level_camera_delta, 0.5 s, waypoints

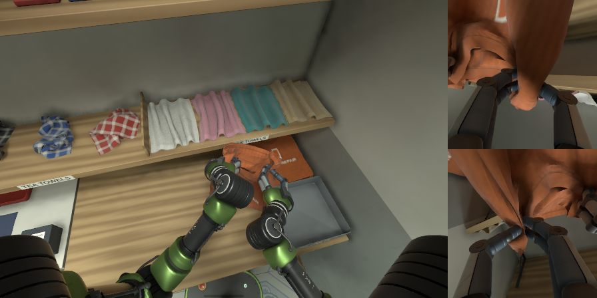R 157 620 349, -6 21 98, -95 -31 0, 0, tips 0 -9 141, 12 7 147, -12 8 147. L 22 617 385, 29 66 70, -95 10 30, 4, tips 0 15 144, 12 -6 146, -12 -6 146. Base. Head 0 54. Camera 988, 0 81 58, 100 0 0

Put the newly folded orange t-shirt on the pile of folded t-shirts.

R604494551491486443500t500525485i500472483m500473484 L606494483500476430496t500469482i500526485m500525485 B500500500 E500500
